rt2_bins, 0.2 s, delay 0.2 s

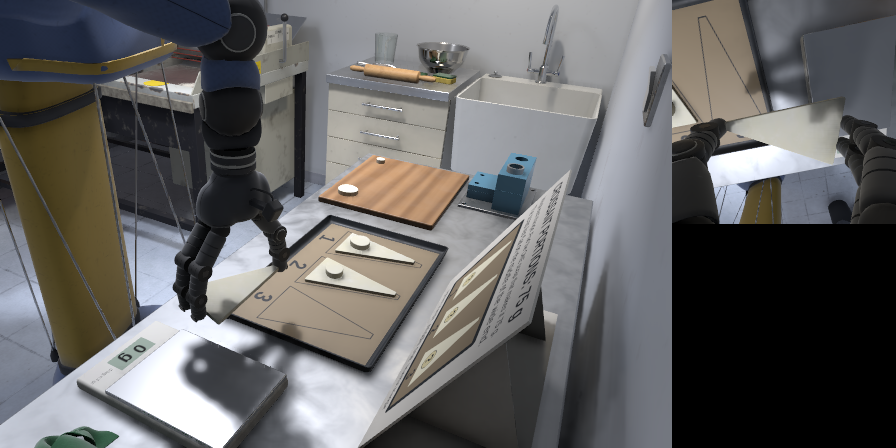R 593 -578 106, -1 -2 -100, -52 -85 2, 141, tips 0 -84 177, 15 80 179, -15 80 178. Camera 838 -1182 549, -15 87 -47, 98 19 4

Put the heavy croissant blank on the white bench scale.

0 112 92 118 129 129 147 45 128 128 128 128 128 128 128 128 128
